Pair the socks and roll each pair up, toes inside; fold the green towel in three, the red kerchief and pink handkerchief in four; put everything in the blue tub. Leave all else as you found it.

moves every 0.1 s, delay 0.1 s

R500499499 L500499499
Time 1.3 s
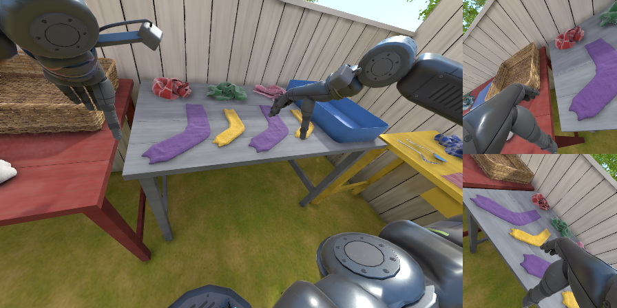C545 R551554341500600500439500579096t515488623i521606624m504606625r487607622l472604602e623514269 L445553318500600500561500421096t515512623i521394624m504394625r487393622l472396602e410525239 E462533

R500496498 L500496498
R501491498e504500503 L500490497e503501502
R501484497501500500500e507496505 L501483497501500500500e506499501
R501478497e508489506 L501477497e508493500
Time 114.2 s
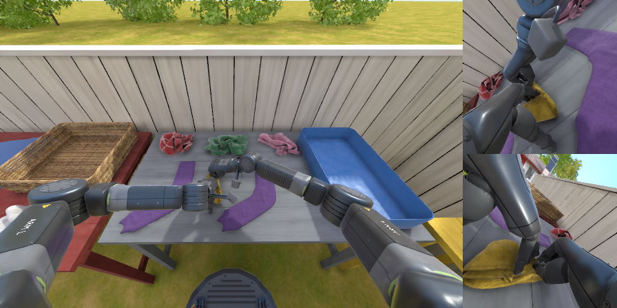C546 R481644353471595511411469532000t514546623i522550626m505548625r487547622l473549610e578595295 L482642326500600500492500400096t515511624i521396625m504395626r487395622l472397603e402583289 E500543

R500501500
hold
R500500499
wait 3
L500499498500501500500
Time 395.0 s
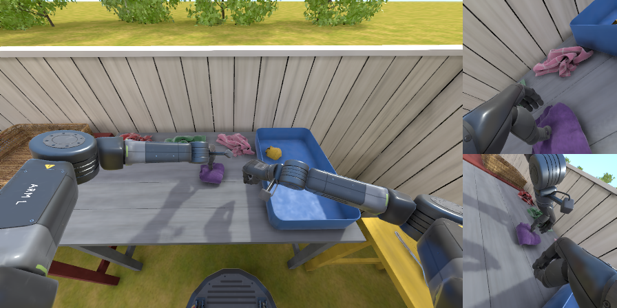C546 R517627338482597517431476568000t514540623i522549625m505550624r487551622l472553609e613583280 L477633369500599510497510401045t515485624i521426626m504425626r488425622l473423609e414557303 E500543

L483484497502508500500
L474486496502510500500t500498500
L465484496502512499500
L460486495502512499500
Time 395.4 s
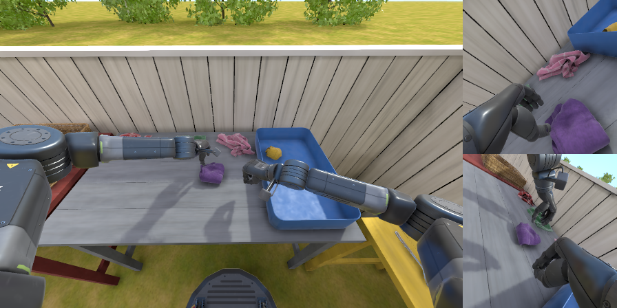C546 R517627338482597517431476568000t514540623i522549625m505550624r487551622l472553609e613583280 L469625368502599513484513402041t515481625i521426626m504425626r488425622l472423609e404551298 E500543

L459490494502512499500e469488476
L459493493501511499500
L459494493501511500500
L460496492501510500500
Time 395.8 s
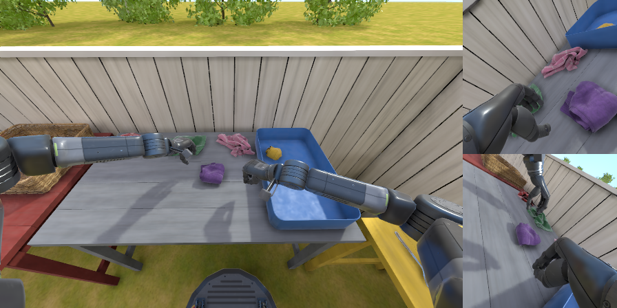C546 R517627338482597517431476568000t514540623i522549625m505550624r487551622l472553609e614583280 L452622366505599515468515407041t515481625i521426626m504425626r488425622l472423609e390546288 E500543

L461496493501510499500e479493476
L467497494501508499500e484498481
L476498495501506500500e488501485
L488498496e494500492
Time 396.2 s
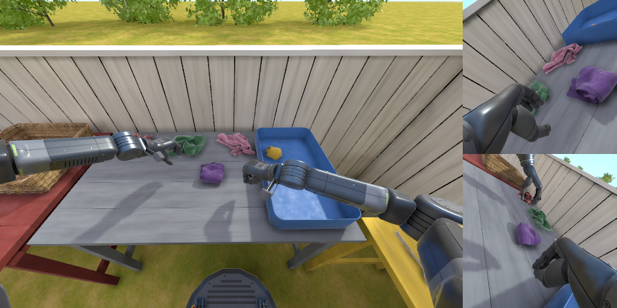C546 R517626338482597517431476568000t514540623i522549625m505550624r487551622l472553609e614583280 L438620363508598516456517412041t515481625i521426626m504425626r488425622l472423609e382543278 E500543

hold
L501499499
hold
hold
